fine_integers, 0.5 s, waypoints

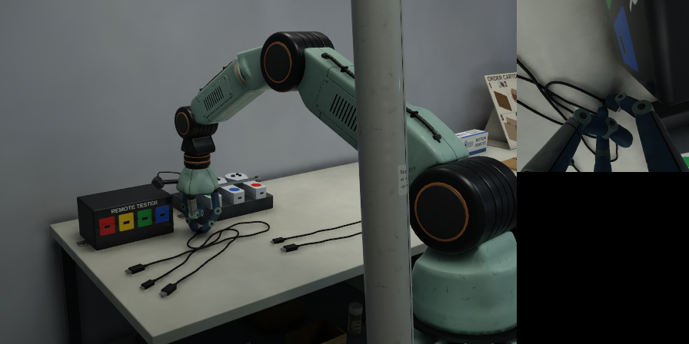R 616 60 21, 0 0 -100, 62 -78 0, 21, tips 0 28 102, 12 7 147, -12 7 147. Base. Camera -467 661 525, 78 -56 -29, -58 -82 1
61584,5986,2059,-29647,-10345,-26,2137,0,2825,10195,1205,665,14672,-1229,679,14673,0,0,0

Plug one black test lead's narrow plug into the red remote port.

61586,5986,1781,-29646,-10345,-23,2092,0,2833,10264,1166,645,14665,-1209,656,14670,-8,-15,0
